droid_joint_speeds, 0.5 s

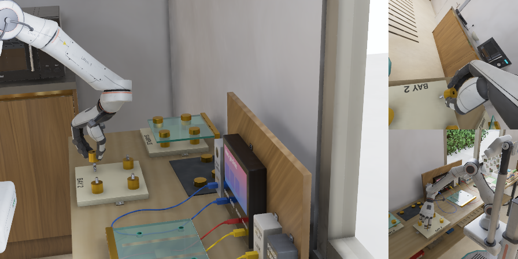R joints -28 24 110 -107 -73 56, 413 375 85, 8 23 -97, -73 68 10, 26, tips 22 41 176, 34 87 177, 9 89 178, -14 61 79, -31 60 72. Torso joints 510. Base. Camera 459 -1535 829, 14 93 -34, 99 -16 -3

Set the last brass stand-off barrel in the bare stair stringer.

[0.00, 0.13, 0.02, 0.03, 0.11, -0.17, 0.92, 0.000, 0.000, 0.000, 0.000, 0.000, 0.000, 0.000, 0.000, 0.000, 0.000, 0.000, 0.000, 0.000, 0.000, 0.000, 0.000, 0.000, 0.000, 0.000]
